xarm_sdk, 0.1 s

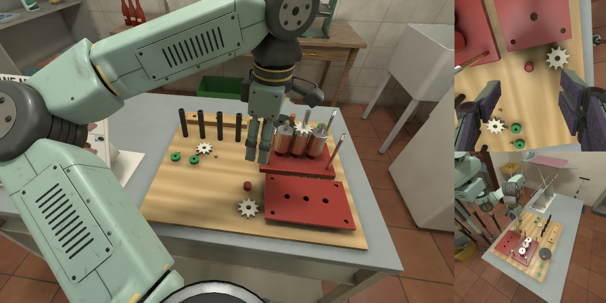R 553 -141 188, 1 0 -100, -87 50 -1, 66. Base. Head -10 45. Camera 236 -14 494, 70 -12 -70, -17 -99 0
arm.set_servo_cartesian([552.7, -140.9, 188.0, -179.3, 0.1, -120.0])
arm.set_gripper_position(465)
base.move(0.0, 0.0, 0.0)
head.move(-9.6, 44.7)

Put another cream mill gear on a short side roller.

arm.set_servo_cartesian([521.3, -120.7, 149.8, -180.0, -0.1, -122.7])
base.move(-0.1, 0.2, 0.0)
